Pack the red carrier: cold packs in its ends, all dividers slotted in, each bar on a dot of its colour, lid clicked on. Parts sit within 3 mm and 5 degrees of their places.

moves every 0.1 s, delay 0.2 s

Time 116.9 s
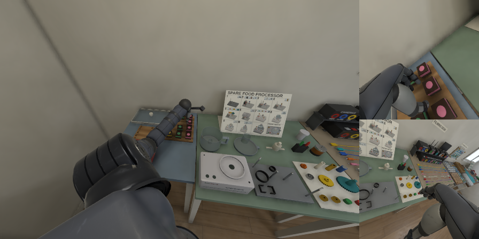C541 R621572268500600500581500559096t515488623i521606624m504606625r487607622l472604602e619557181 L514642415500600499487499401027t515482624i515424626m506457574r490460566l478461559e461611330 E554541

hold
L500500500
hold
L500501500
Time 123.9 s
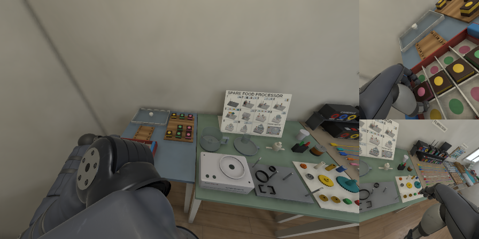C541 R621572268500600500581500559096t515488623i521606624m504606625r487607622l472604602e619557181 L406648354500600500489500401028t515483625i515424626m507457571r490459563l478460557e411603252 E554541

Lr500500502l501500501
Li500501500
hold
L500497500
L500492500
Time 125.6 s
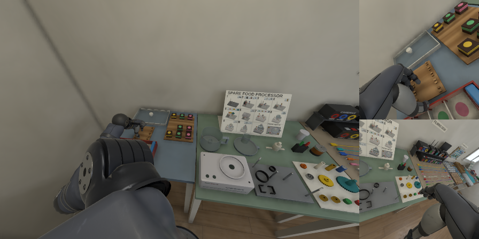C541 R621572268500600500581500559096t515488623i521606624m504606625r487607622l472604602e619557182 L439640382500600500489500401028t515483625i515424626m507457574r490460566l479461559e413609284 E554541

L540500533501501500500
L540500533
L540501534
L540501534
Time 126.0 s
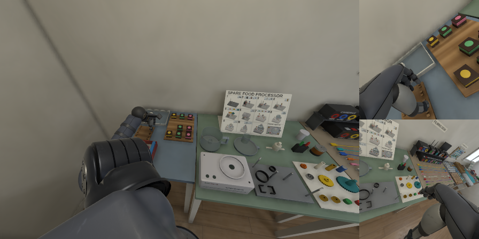C541 R621572268500600500581500559096t515488623i521606624m504606625r487607622l472604602e619557181 L455640396499600500488500401028t515483625i515424626m507457574r490460566l479461559e419610298 E554541

L540500533
L541500533
L541500534
L540500534
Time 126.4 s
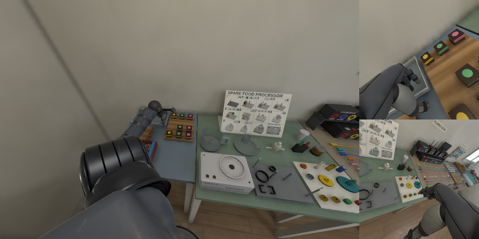C541 R621572268500600500581500559096t515488623i521606624m504606625r487607622l472604602e619557181 L473640411499600500488500401028t515483625i515424626m507457574r490460566l479461559e430609316 E554541

L540501533
L540502532
L536503529
L531504524500501499500
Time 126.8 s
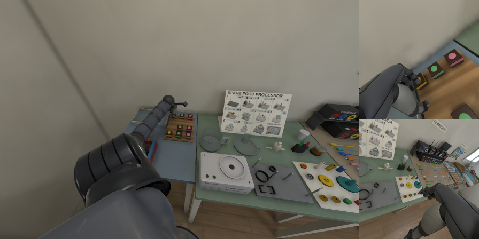C541 R621572268500600500581500559096t515488623i521606624m504606625r487607622l472604602e619557181 L492641428499600500488500401028t515483625i515424626m507457574r490460566l479461559e451604334 E554541

L522506517
L513507509
L506505503
hold
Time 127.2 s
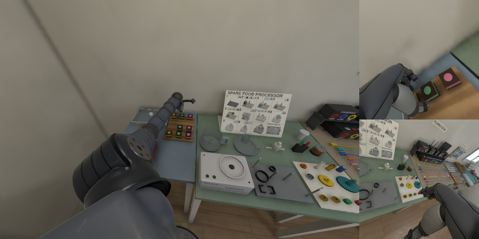C541 R621572268500600500581500559096t515488623i521606624m504606625r487607622l472604602e619557181 L502643436500600499488499401028t515483625i515424626m507457574r490460566l479461559e463600340 E554541

L500500500
hold
L500501500
L501506500
L501512500
L501514500
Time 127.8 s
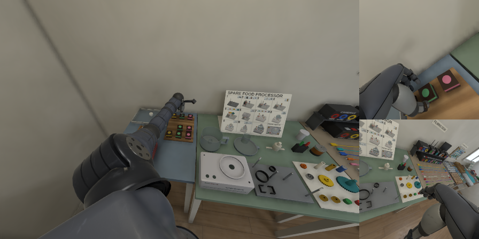C541 R621572268500600500581500559096t515488623i521606624m504606625r487607622l472604602e619557181 L503644437500600500487500401028t515483625i515424626m507457574r490460566l479461559e464600341 E554541

L500513500
L500507500
L500502499
hold
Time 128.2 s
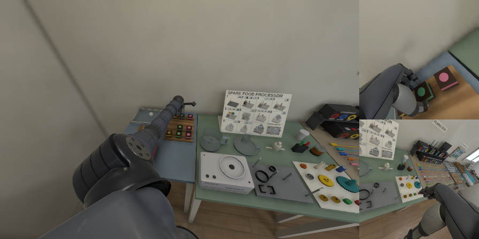C541 R621572268500600500581500559096t515488623i521606624m504606625r487607622l472604602e619557181 L503650437500600500488500401028t515483625i515424626m507457574r490460566l479461559e465601340 E554541

Lt500494500i500506500
hold
Li500506500
Lt500498499i500503499
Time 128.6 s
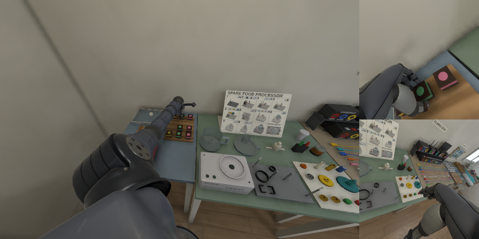C541 R621572268500600500581500559096t515488623i521606624m504606625r487607622l472604602e619557181 L503650437500600500487500401024t515480625i515426626m507457574r490460566l479461559e465601340 E554541

Lt500496499i501505499m500500498r500500498l500500499
Lm500500497r500500497l500500498
Lt500495499i500505499m500500497l500500497
Lm500500497r500500497
hold
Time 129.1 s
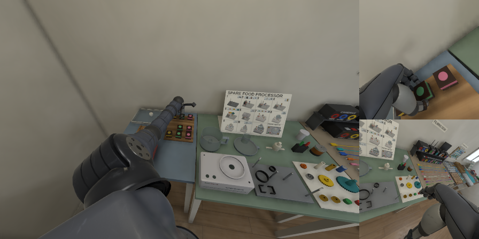C541 R621572268500600500581500559096t515488623i521606624m504606625r487607622l472604602e619557181 L503650437500600500487500401022t515479624i515428625m507457571r490460564l479461558e465601340 E554541

hold
L500494500m500500499r499499499l500499499
L499487500500501500500
L495480496500508500500
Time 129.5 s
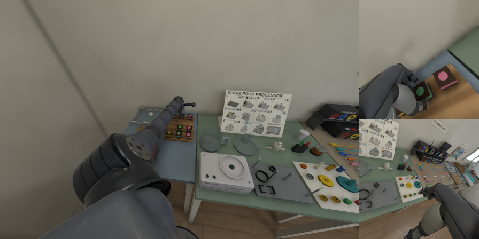C541 R621572268500600500581500559096t515488623i521606624m504606625r487607622l472604602e619557181 L503650437500600500487500401022t515479624i515429625m507457569r490460562l479461556e465601340 E554541

L488476491500515500500
L477478484500517500500
L467485477500518500500
L461492472500518500500
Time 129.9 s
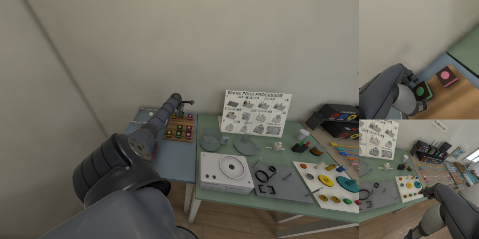C541 R621572268500600500581500559096t515488623i521606624m504606625r487607622l472604602e619557181 L500642435500600500476500403022t515479624i514429625m507457569r490459561l478460555e459600339 E554541

L458496470500518500500
L457498469499519500500
L457498469499519500500
L457498469499518500500
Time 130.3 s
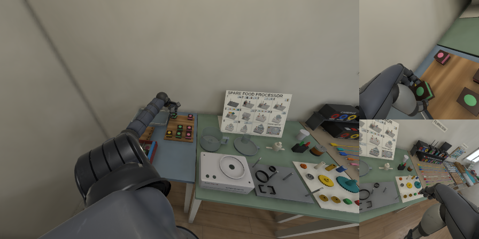C541 R621572268500600500581500559096t515488623i521606624m504606625r487607622l472604602e619557181 L485638423500600501451500413022t515479624i514429625m507457569r490459561l478460555e438601331 E554541

L457499469499518499500
L456500469499519500500
L456500469499519500500
L456500469499519500500
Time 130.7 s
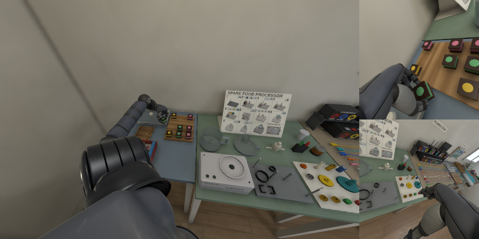C541 R621572268500600500581500559096t515488623i521606624m504606625r487607622l472604602e619557181 L464637408500600500426500433022t515479624i514429625m507457569r490459561l478460555e420600317 E554541

L456500469500519500500
L456500469499519500500
L456500469499518500500
L457500469499518500500
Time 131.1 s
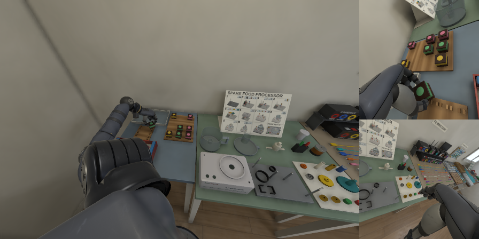C541 R621572268500600500581500559096t515488623i521606624m504606625r487607622l472604602e619557181 L445636394500600501409501457022t515479624i514429625m507457569r490459561l478460555e412599308 E554541

L457500468499519500500
L456500468499518501500
L456501469499516501500
L461502472499514500500
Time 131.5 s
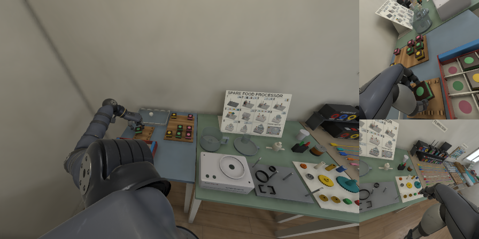C541 R621572268500600500581500559096t515488623i521606624m504606625r487607622l472604602e619557181 L426636380500600501401501485022t515479624i514429625m507457569r490459561l478460555e407595302 E554541

L467503476499513500500
L476505483499511500500
L486506490499509500500
L494505495
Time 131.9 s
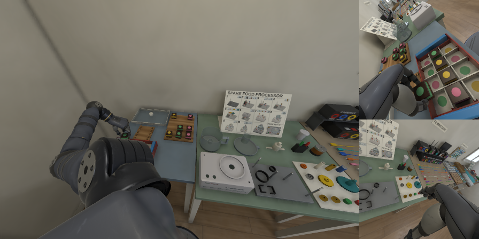C541 R621572268500600500581500559096t515488623i521606624m504606625r487607622l472604602e619557181 L410637369500600501400500506022t515479624i514429625m507457569r490459561l478460555e403592299 E554541

L498502498500501501500
hold
L500499500
hold
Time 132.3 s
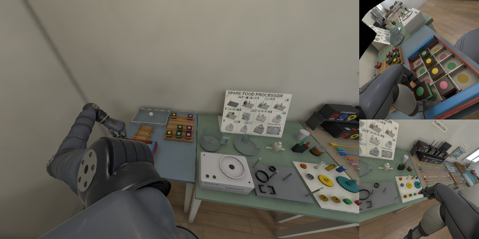C541 R621572268500600500581500559096t515488623i521606624m504606625r487607622l472604602e619557181 L408638367500600500401500512022t515479624i514429625m507457569r490459561l478460555e403591299 E554541

hold
L501505500
L502510500500501500500
L502514500
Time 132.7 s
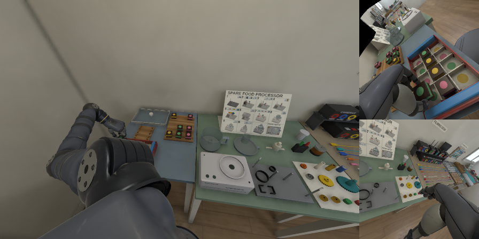C541 R621572268500600500581500559096t515488623i521606624m504606625r487607622l472604602e619557181 L408639367500600500401500512022t515479624i514429625m507457569r490459561l478460555e403591299 E554541

L501515500
L500514500
L500511500t500496500i501503500
L500505500t500499500i500501500
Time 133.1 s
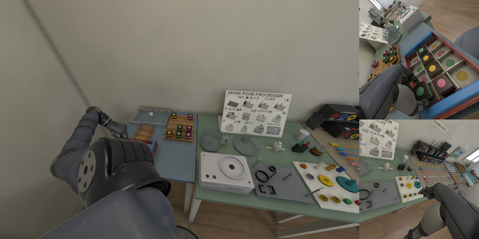C541 R621572268500600500581500559096t515488623i521606624m504606625r487607622l472604602e619557181 L408645367500600500401500513022t515479624i514429625m507457569r490459561l478460555e404593299 E554541

Lt500501500i500499500
Lt500502500i500499500
hold
hold
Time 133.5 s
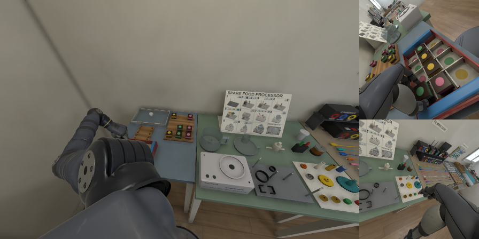C541 R621572268500600500581500559096t515488623i521606624m504606625r487607622l472604602e619557181 L408647367500600500401500513023t515480624i515427625m507457569r490459561l478460555e404594300 E554541

hold
hold
L500495499
L500488500500499500500t500504500i500498500
L502478501500495500500t500503500i500497500m500500502r500500502l500500501
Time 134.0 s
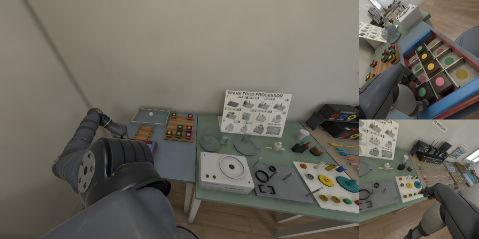C541 R621572268500600500581500559096t515488623i521606624m504606625r487607622l472604602e619557181 L408646367500600500401500513024t515481624i515427625m507457569r490459561l478460555e404593299 E554541

L505470503500490500500t500502500m500500504l500501502
L514468508500486500500m500500504r500501503l501501503
L523472514500483500500m500500503r500500502l501501503
L533483520500483500500r500500502
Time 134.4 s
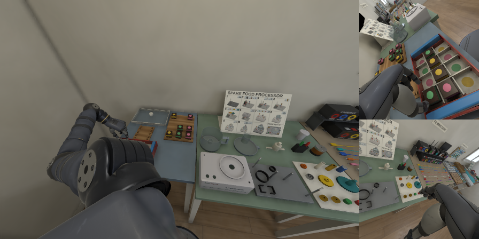C541 R621572268500600500581500559096t515488623i521606624m504606625r487607622l472604602e619557182 L411634369500600500400500499028t515483624i515424625m507457572r490460563l478461557e403593297 E554541

L540494524500484499500m500500501r500500502
L543501525500484499500
L543504526500485500500e510508511
L543504526500485500500
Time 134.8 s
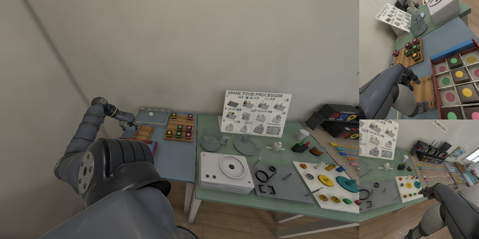C541 R621572268500600500581500559096t515488623i521606624m504606625r487607622l472604602e619557181 L425630378500600500403500477028t515483624i515424625m507457573r490460565l479461559e405596299 E554541

L543504525501485500500
L543505525501486500500
L543505526500486499500
L543506526500485499500
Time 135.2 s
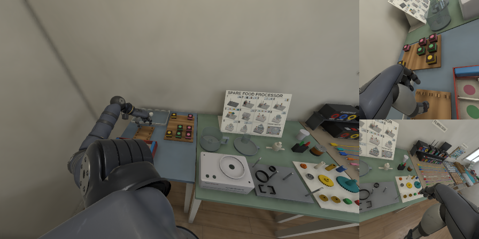C541 R621572268500600500581500559096t515488623i521606624m504606625r487607622l472604602e619557181 L445632389499600500411499455028t515483624i515424625m507457574r490460566l479461559e410599304 E554541

L543506526501485500500
L543505526501485500500
L543505525501485500500
L543505525500485500500
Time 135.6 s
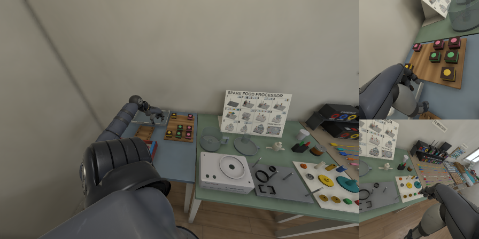C541 R621572268500600500581500559096t515488623i521606624m504606625r487607622l472604602e619557181 L464634401500600500423500436028t515483624i515424625m507457574r490460566l479461559e417601313 E554541

L543505526500486500500
L543506526501486500500
L543506526501485500500
L543506526500485500500
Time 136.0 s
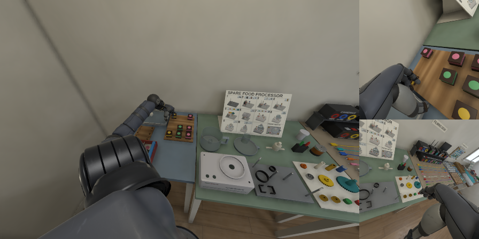C541 R621572268500600500581500559096t515488623i521606624m504606625r487607622l472604602e619557181 L485637414500600500441500419028t515483624i515424625m507457574r490460566l479461559e431601327 E554541

L543506526500485500500
L543507525501486500500
L542507524501488500500
L537507522500489500500
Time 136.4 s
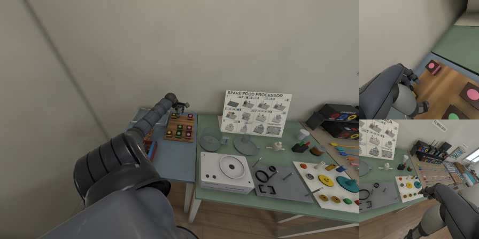C541 R621572268500600500581500559096t515488623i521606624m504606625r487607622l472604602e619557181 L504639426500600500460500408028t515483624i515424625m507457574r490460566l479461559e451601337 E554541

L531508518500490501500
L521509512500490501500
L512508506500491500500
L505505502501495500500
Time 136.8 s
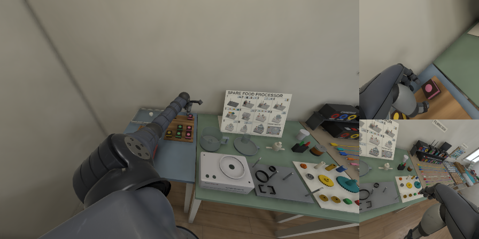C541 R621572268500600500581500559096t515488623i521606624m504606625r487607622l472604602e619557181 L518642434500600499476499403028t515483624i515424625m507457574r490460566l479461559e470598342 E554541

hold
hold
hold
hold
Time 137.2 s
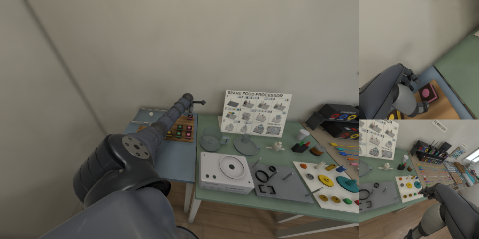C541 R621572268500600500581500559096t515488623i521606624m504606625r487607622l472604602e619557181 L519643435500600500480500402028t515483624i515424625m507457574r490460566l479461559e472598342 E554541

hold
L501506500
L501513500
L501515500
L500513500
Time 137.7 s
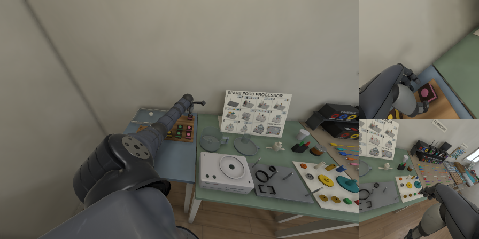C541 R621572268500600500581500559096t515488623i521606624m504606625r487607622l472604602e619557182 L520646435500600500480500402028t515483624i515424625m507457574r490460566l479461559e473599342 E554541

L500507500
hold
L499500500
Lt500496500i500505500
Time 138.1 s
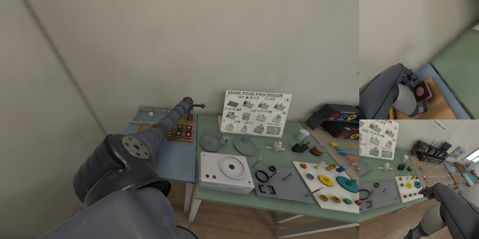C541 R621572268500600500581500559096t515488623i521606624m504606625r487607622l472604602e619557181 L520650435500600500480500402028t515483624i515424625m507457574r490460566l479461559e474599341 E554541

Lt500495500
Lt500495500i500506500
Lt500499500i500501500
Lt501497499i501505499r500500499
Lt501496499m500500497r500500497l500500498
Li501506499
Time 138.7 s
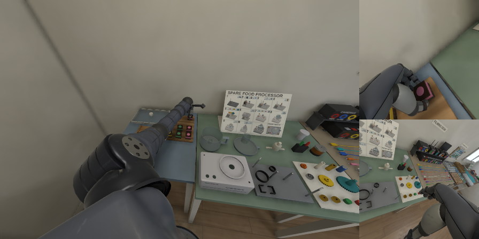C541 R621572268500600500581500559096t515488623i521606624m504606625r487607622l472604602e619557181 L520650435500600500480500402023t515480624i515427626m507457574r490460566l479461559e474599341 E554541

Lt500495500m500500497r500500497l500500497
Lm500500497r500499498l501499498
Li500504500r500499498
Ll500499499
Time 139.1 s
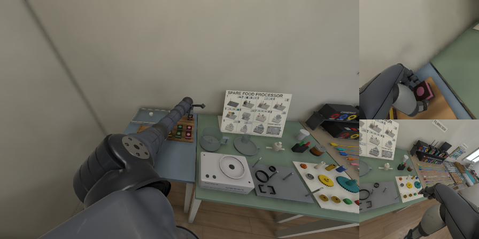C541 R621572268500600500581500559096t515488623i521606624m504606625r487607622l472604602e619557181 L520650435500600500480500402022t515480624i515429625m507457571r490460563l478461557e474599341 E554541

L500499500
L500494500
L499488499500501500500
L495484495500507500500
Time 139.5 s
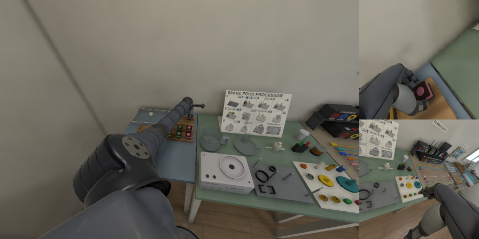C541 R621572268500600500581500559096t515488623i521606624m504606625r487607622l472604602e619557181 L520650435500600500480500402022t515479625i515429626m507457568r490459561l478460555e474599341 E554541

L490483490500514500500
L481485482499517500500
L473489475499517500500
L469493470500517499500
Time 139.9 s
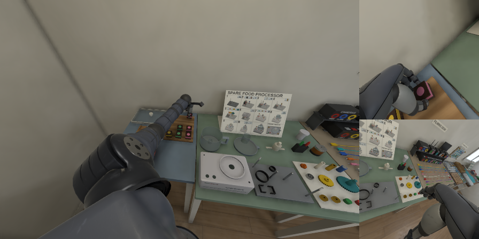C541 R621572268500600500581500559096t515488623i521606624m504606625r487607622l472604602e619557181 L517644432500600501469500405022t515479625i515429626m507457568r490459561l478460555e467599341 E554541

L467495467500516499500
L467496467499517500500
L467497469499518500500
L467498469499518500500
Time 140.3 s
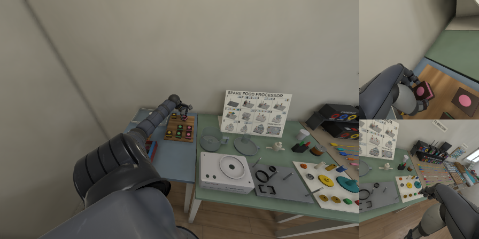C541 R621572268500600500581500559096t515488623i521606624m504606625r487607622l472604602e619557181 L503640418500600501444501417022t515479625i515429626m507457568r490459561l478460555e441601333 E554541

L467498469499517500500e466499477
L467498469499517500500e471500476
L467498468499518500500
L467498468500518500500
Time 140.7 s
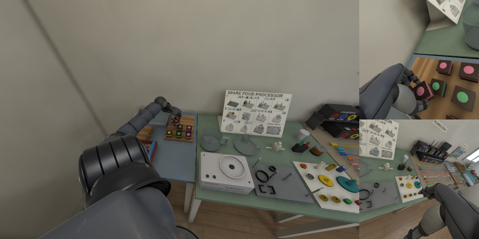C541 R621572268500600500581500559096t515488623i521606624m504606625r487607622l472604602e619557181 L490639406500600500426500433022t515479625i515429626m507457568r490459561l478460555e428600325 E554541

L467498469500518500500
L467498469499518500500
L467498469499518500500
L467498469499517500500
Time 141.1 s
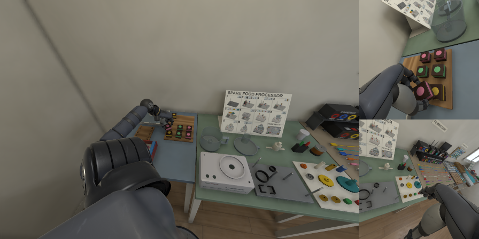C541 R621572268500600500581500559096t515488623i521606624m504606625r487607622l472604602e619557181 L474638390500600501409500459022t515479625i515429626m507457568r490459561l478460555e415600312 E554541

L467498469499517500500
L466498468499516500500
L465499467499515501500
L468501470499514500500
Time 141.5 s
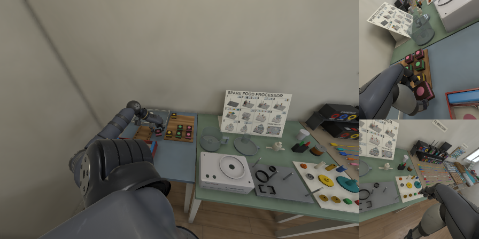C541 R621572268500600500581500559096t515488623i521606624m504606625r487607622l472604602e619557181 L460636376500600501401501484022t515479625i515429626m507457568r490459561l478460555e409598301 E554541

L473502475499513500500
L481505482499512500500
L489506489499509500500
L495504496499505500500
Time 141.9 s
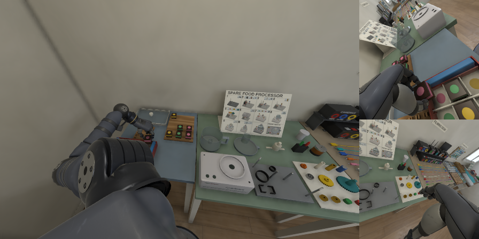C541 R621572268500600500581500559096t515488623i521606624m504606625r487607622l472604602e619557182 L448637364500600501400500506022t515479625i515429626m507457568r490459561l478460555e405597294 E554541

hold
hold
hold
L501505499500500501500
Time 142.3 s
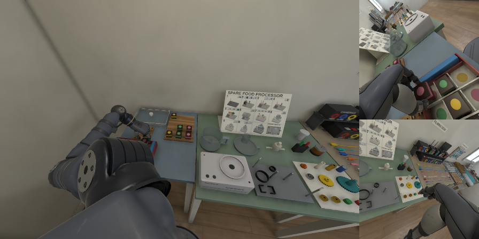C541 R621572268500600500581500559096t515488623i521606624m504606625r487607622l472604602e619557181 L446638362501600500401501512022t515479625i515429626m507457568r490459561l478460555e404596293 E554541

L501510499
L501514499
L501515500
L500513500
